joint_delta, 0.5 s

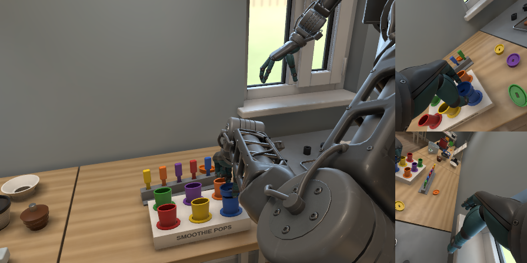R joints 2 138 -39 139 36 4 70, 355 -379 293, 0 0 -100, 91 42 0, 96, tips 15 -12 123, 21 106 124, 4 106 125, -13 107 122. L joints 26 59 -64 128 36 -48 18, 367 119 122, 1 -1 -100, -63 77 -1, 20, tips 15 -22 124, 15 -69 126, 7 -45 63, -10 -43 56. Torso joints 523. Base. Camera 150 740 568, 41 -82 -40, -90 -43 -4

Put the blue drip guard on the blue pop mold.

L484493496483476522504485t500489498i501511498m500500500r500500500 B500500500
